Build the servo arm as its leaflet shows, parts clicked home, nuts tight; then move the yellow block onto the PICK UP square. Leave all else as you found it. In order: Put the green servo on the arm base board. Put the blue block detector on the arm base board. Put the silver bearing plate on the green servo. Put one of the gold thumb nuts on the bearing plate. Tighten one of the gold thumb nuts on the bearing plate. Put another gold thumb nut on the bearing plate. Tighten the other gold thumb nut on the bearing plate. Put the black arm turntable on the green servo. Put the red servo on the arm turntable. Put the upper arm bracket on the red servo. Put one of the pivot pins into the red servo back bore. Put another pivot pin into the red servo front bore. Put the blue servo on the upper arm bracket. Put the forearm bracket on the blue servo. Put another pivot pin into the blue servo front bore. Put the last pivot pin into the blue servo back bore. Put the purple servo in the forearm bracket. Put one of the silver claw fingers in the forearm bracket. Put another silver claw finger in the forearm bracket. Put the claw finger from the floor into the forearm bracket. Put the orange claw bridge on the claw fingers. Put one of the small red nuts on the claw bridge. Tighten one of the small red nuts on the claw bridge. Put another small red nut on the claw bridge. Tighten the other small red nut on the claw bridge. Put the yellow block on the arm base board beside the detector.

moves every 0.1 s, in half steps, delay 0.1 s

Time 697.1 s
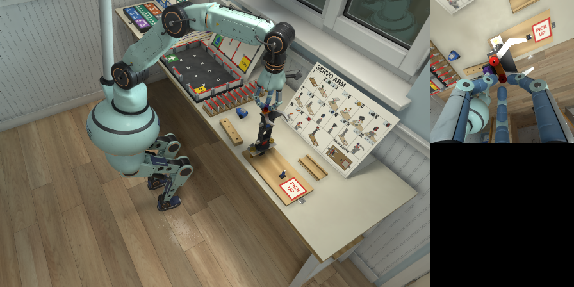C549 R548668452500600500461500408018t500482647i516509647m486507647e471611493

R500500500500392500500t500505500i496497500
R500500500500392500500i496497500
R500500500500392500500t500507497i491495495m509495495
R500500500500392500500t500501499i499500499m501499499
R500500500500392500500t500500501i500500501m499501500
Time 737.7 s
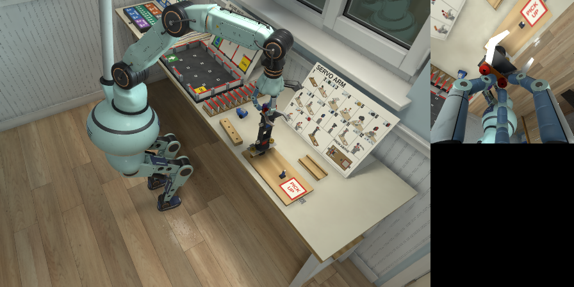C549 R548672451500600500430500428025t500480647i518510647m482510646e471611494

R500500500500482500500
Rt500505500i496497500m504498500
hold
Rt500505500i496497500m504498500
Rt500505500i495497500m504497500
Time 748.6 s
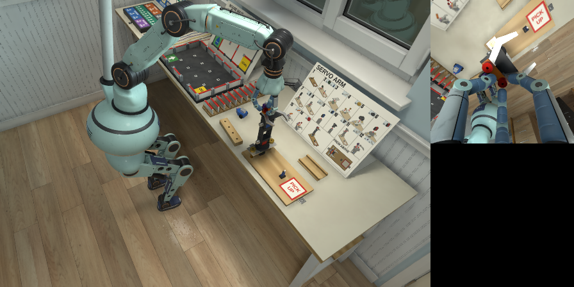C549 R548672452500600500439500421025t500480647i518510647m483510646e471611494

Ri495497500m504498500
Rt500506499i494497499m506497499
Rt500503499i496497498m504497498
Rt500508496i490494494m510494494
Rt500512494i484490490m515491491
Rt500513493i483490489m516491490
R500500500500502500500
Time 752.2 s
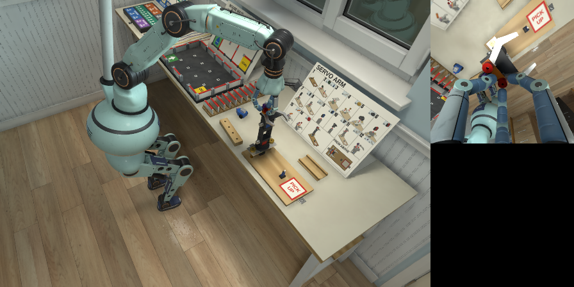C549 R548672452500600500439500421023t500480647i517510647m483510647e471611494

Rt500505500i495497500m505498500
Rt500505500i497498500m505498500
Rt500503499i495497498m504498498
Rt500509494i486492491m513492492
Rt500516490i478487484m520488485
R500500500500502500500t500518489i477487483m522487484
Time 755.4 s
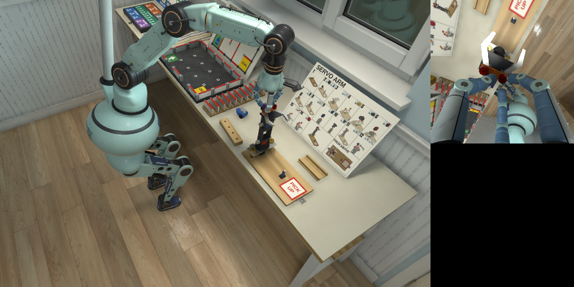C549 R548668452500600500414500450025t500480647i518510647m483510647e471611494

R499504498500394500500
R500502500500390500500t500506500i495497500m504497500
R500500500500390500500t500505500i495497500m505498500
R500500500500388500500t500502499i498499499m501500499
R500500500500390500500t500508496i490495495m509495495
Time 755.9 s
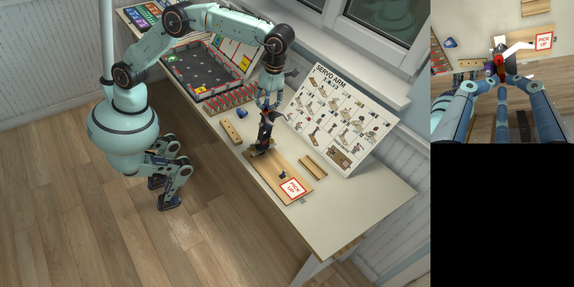C549 R548668451500600500495500400011t500487647i512507647m488507647e471611493

R500500500500390500500t500501500i498499500m502498500
R500500500500388500500t500506498i492496497m507496497
R500500500500388500500t500511494i487492491m513493492
R500500500500390500500t500498501i502501501m499501502
R500500500500390500500
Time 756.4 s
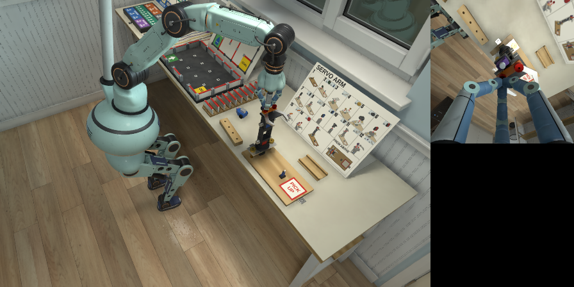C549 R548668451500600500578500438000t500493645i506504645m493504644e471611493

R500500500502392499500
R500500500502390499500
R500500500500390500500
R500500500499390498500
R500500500499390498500
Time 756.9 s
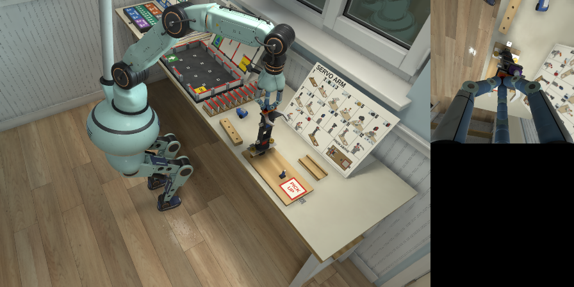C549 R548668451500600501589500545006t500489647i509505646m491505647e472611493

R500500500500388500500
R500500500498390501500
R500502500499398498500
R500502500500436500500
R500502500
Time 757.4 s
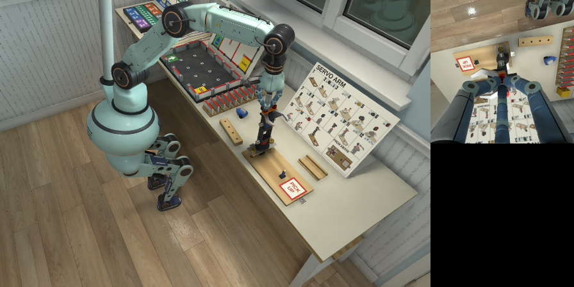C549 R548668451500600500519500598006t500489647i509505646m491506647e471611493

R500502500
hold
hold
R500508500
R500514500500508500500
R500510500500548500500
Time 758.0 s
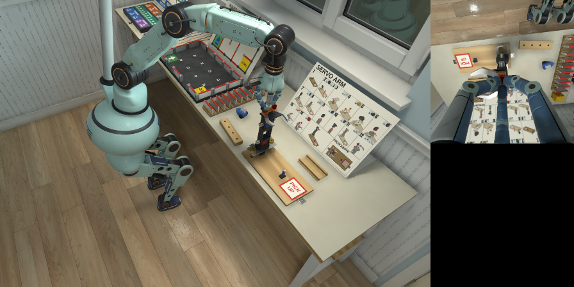C549 R548669451500600500509500600006t500489647i509505646m491505647e472611493

R500504500500592500500m499500500
R500504500500612500500
R500504500500616500500
R500504500501618502500
R500504500501618502500
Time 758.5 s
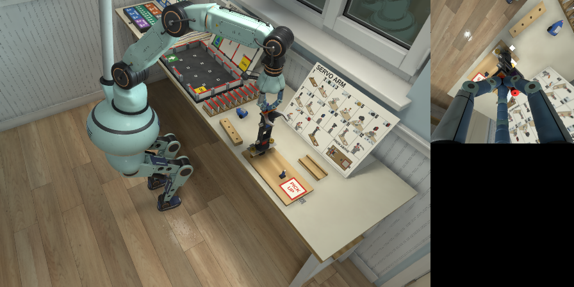C549 R548670452500600500577500564005t500489646i509505646m491506646e471611494

R500504500500618500500m498499500
R500504500500618500500
R500504500502618499500
R500504500502620499500
R500504500501618502500m499499501
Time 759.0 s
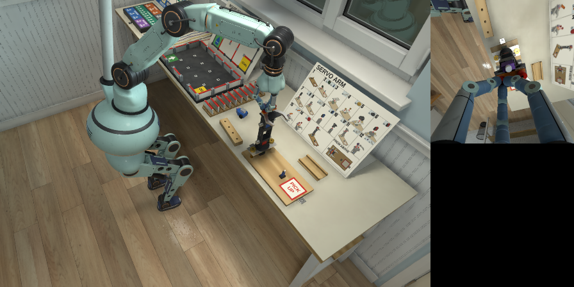C549 R548670452500600500595500470006t500489646i509505646m491506646e471611494

R500504500501618502500t500499500
R500504500500618500500i500502500
R500504500500618500500
R500504500500618500500
R500504500502618499500i500501501
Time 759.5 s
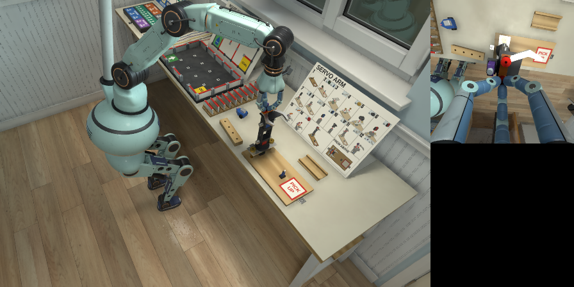C549 R548670451500600499506499400007t500489646i510505646m490506647e471611494

R501504502502618499500
R501504502501620502500
R500504500501618502500t500501500i499500500
R500504500500616500500
R500504500500618500500
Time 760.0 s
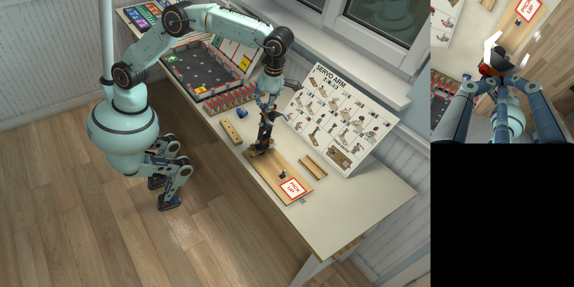C549 R548670452500600500419500441007t500488646i511505647m490506647e471611494

R500502500501610502500
R502492499501570502500t500499501i498501500
R502484499500524500500m500499500
R500486500m501500500
R498494501i500499500
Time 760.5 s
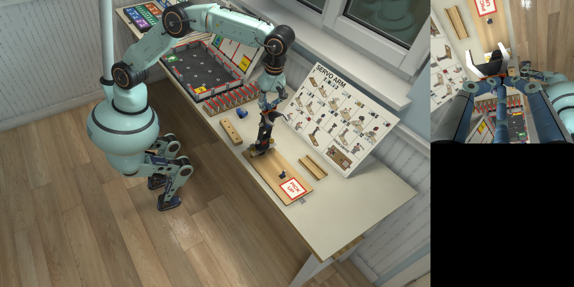C549 R548669451500600500402500522007t500489647i509506647m489505647e472611493

Ri501500500
hold
R500500500500498500500t500495500i505503500m496503500
R500500500500486500500t500491500i508505500m492505500
R500500500500470500500
R500500500500450500500
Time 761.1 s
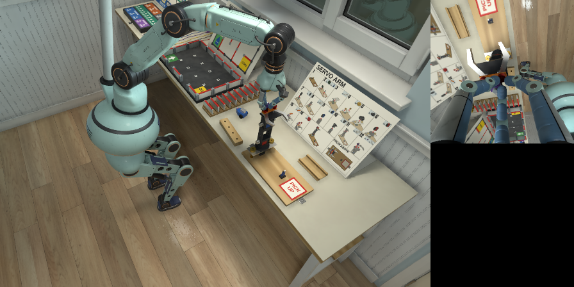C549 R548668451500600500402500517013t500485647i512507647m488507647e471611493

R500500500500434500500
R500500500500420500500i501500500
R500500500500412500500
R500500500500418500500
R500500500500432500500
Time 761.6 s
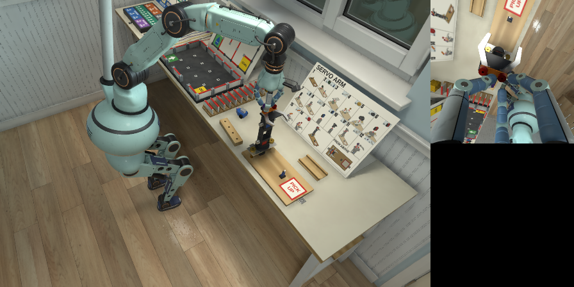C549 R548668451500600500411499454025t500480647i517510647m482510647e471611493

R500500500499448498500
R500502500499464498500
R500508500500482500500
R500516500
R500520500
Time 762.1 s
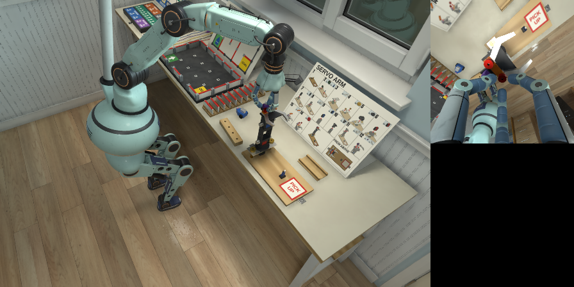C549 R548669451500600499438500421025t500480647i517510647m482510647e471611494

R500518500
R500512500
hold
hold
hold
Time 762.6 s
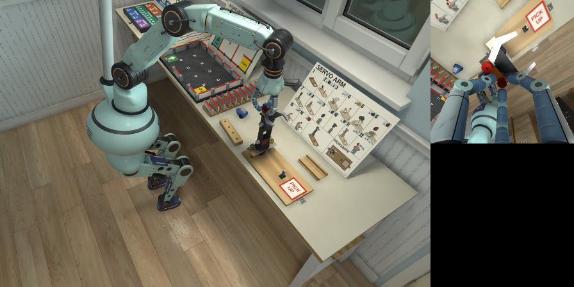C549 R548672451500600499438500421025t500480647i517510647m482510647e471611494

hold
Rt500506500i495497500m505497500
R502500501
Rt500506500m505497500
R500500500t500506499i495497499m506497499
Rt500504498i495497498m505498498
Rt500509495i488493493m512493493
Rt500515492i481489488m519489488
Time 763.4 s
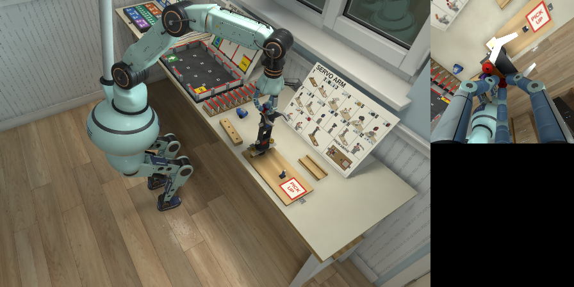C549 R548672452500600499438500421014t500486647i514508647m487507648e471611494

Rt500517491i479488486m521488486
R500500500500508500500
R500498500500522500500i480490487
R500498500500540500500
R500498500500556500500i479491487m520487486
R500498500500566500500
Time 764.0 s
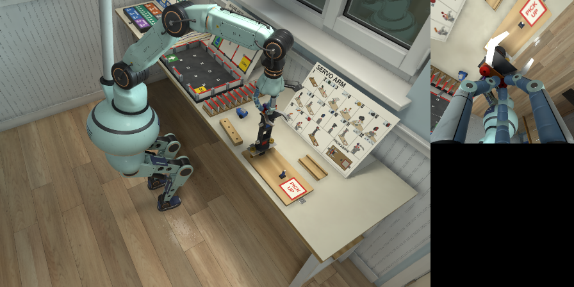C549 R548673451500600499422500437011t500487646i513505646m488508647e471611494

R500498500500568500500
R498498501500558500500
R498498501500544500500i478493487m519486486
R500498500500526500500
R500498500500512500500
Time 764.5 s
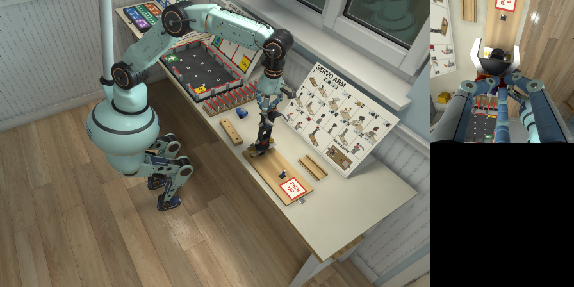C549 R548673452500600500401500484011t500487646i513505646m489508646e471611494

Rt500508496i488497494m510492494
Rt500499500i500499500m501500500
Rt500498500i502501500m498501500
Rt500496500i503502500m496502500
R500500500t500494499i504504499m495502499
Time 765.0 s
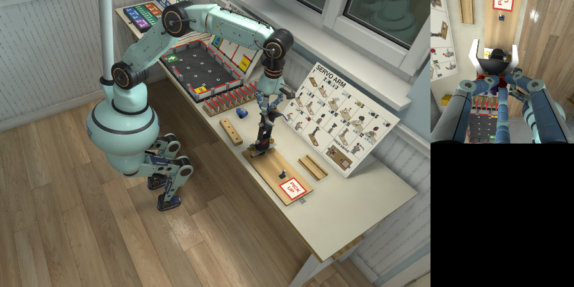C549 R548672452500600500401500486015t500485647i515505647m488509647e471611494

Rt500494500i503504500m495502500
Rt500497500i502503500m497501500
Rm498500500
Ri500501500
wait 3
R500500500500484500500
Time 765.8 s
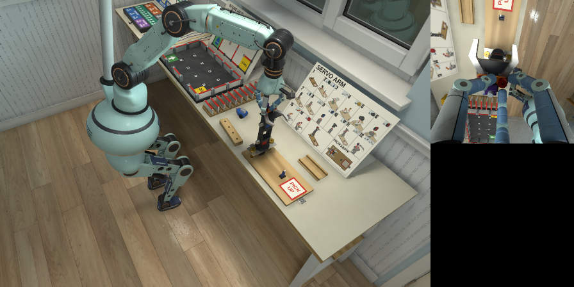C549 R548672452500600500401500486025t500480646i518510646m482511646e471611494

R500500500500466500500
R500500500500450500500
R500500500500438500500
R500500500500432500500
R500500500500436500500
